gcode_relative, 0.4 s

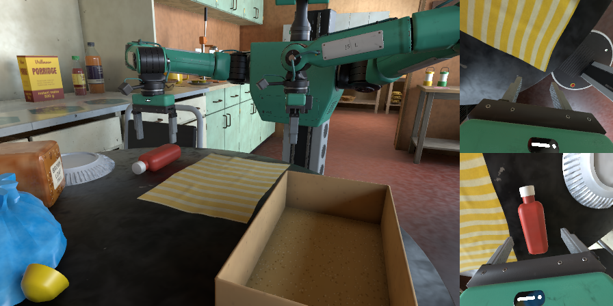R 603 -217 87, 0 0 -100, 16 -99 0, 102. L 419 124 96, 0 1 -100, -93 -37 0, 61. Base. Camera 1193 391 303, -81 -50 -31, -52 85 0

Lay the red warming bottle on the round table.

T1 G91 G1 X-0.2 Y0.5 Z0.1
T2 G91 G1 X-8.0 Y-41.5 Z-28.5 A0.4 B-0.2 C-13.0 S45.9
